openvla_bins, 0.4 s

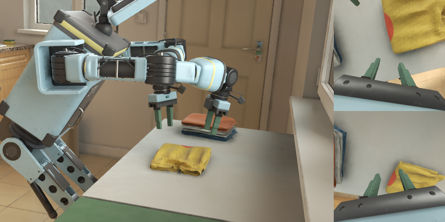R 162 68 1583, -24 95 21, 29 28 -91, 50. L -8 51 1615, 8 99 14, -67 15 -73, 51. Base. Camera 524, 6 -97 -24

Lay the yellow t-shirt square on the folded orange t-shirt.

127 137 115 106 172 139 117 134 137 116 115 90 127 117 128 128 128
